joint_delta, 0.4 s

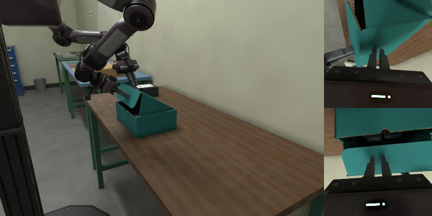R joints 65 13 -133 109 -22 -93 153, 361 -31 173, 82 -1 -58, 1 100 0, 15. L joints 23 38 -44 100 -60 -23 37, 436 47 201, 15 -56 -82, 97 25 1, 7. Torso joints 945. Base. Camera 33 -950 446, 46 82 -33, 87 -49 0

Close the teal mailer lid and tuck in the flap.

R498472472471510495520501 L491501496499509499492502 B500500500
